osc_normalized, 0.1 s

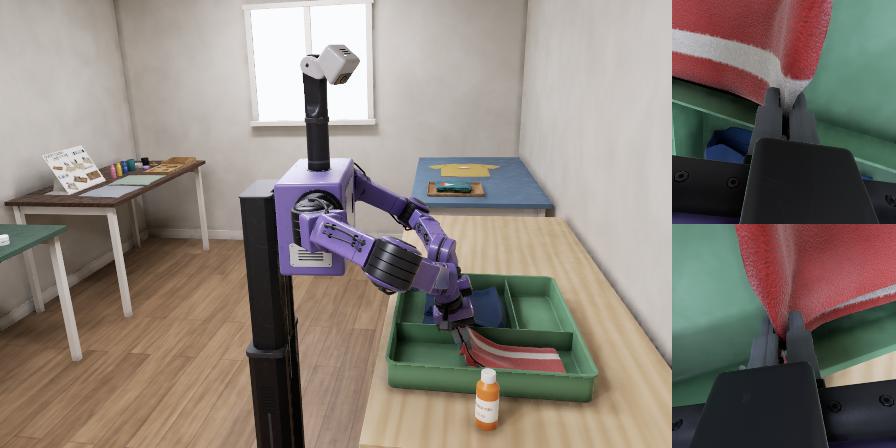R 433 -155 103, 32 15 -94, 95 -7 31, 10. L 442 -32 104, 29 -21 -93, -95 7 -31, 10. Base. Camera 282 -1440 831, -13 95 -30, 99 12 -4

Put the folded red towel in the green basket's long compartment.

[-0.052, 0.004, -0.056, 0.001, 0.016, 0.000, 0.86, -0.052, 0.004, -0.054, -0.004, 0.017, 0.000, 0.87, 0.000, 0.000, 0.000]
